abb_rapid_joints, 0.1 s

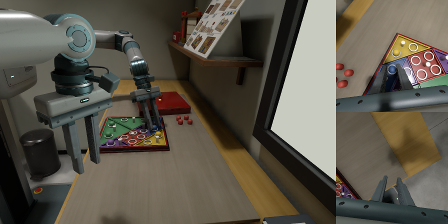R joints 99 76 -95 120 -86 93 -96, 470 -440 969, 0 0 -100, -64 -76 0, 31. L joints 88 21 -104 99 -108 52 -150, 641 -48 852, 25 -36 -90, -82 -57 0, 31. Torso joints 679. Base. Camera 598 -800 1247, 12 91 -40, 99 -12 4
T_ROB_R: MoveAbsJ [99.4,76.4,-95.0,120.3,-86.1,92.5,-96.0], vmax, fine, tool0;
T_ROB_R: g_MoveTo 30.8;
T_ROB_L: MoveAbsJ [88.1,20.7,-104.3,99.5,-107.7,52.1,-149.7], vmax, fine, tool0;
T_ROB_L: g_MoveTo 30.7;
Set_torso [679.2];
Set_base [0.0,0.0,0.0];

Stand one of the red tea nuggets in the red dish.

T_ROB_L: MoveAbsJ [90.2,21.1,-103.1,99.9,-105.3,53.7,-149.6], vmax, fine, tool0;
